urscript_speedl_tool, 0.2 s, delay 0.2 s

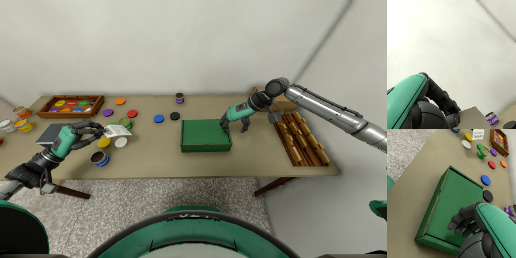R 173 437 323, 15 99 -3, -98 16 15, 50, tips 15 14 124, 21 79 125, 4 79 125, -13 80 122, -27 82 109. L -347 394 284, 56 48 67, -27 88 -40, 0, tips 15 -41 124, 21 -51 126, 5 -54 124, -12 -49 121, -27 -50 109. Base. Head 0 49. Camera 1345, 0 80 60, 100 0 0

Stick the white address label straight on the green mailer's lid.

speedl(in_tool([0.000, 0.000, 0.000, 0.00, 0.00, 0.00]), a=5) # right
rq_move(123) # right
set_thumb([0.000, 0.000, 0.000]) # right
set_index([0.000, 0.000, 0.000]) # right
set_middle([0.000, 0.000, 0.000]) # right
set_ring([0.000, 0.000, 0.000]) # right
set_little([0.000, 0.000, 0.000]) # right
speedl(in_tool([0.128, -0.086, 0.180, 0.08, 0.49, 0.25]), a=5) # left
rq_move(254) # left
set_thumb([0.000, 0.000, 0.000]) # left
set_index([0.000, 0.000, 0.000]) # left
set_middle([0.000, 0.000, 0.000]) # left
set_ring([0.000, 0.000, 0.000]) # left
set_little([0.000, 0.000, 0.000]) # left
set_base([0.000, 0.000, 0.00])
set_head([0.00, 0.00])
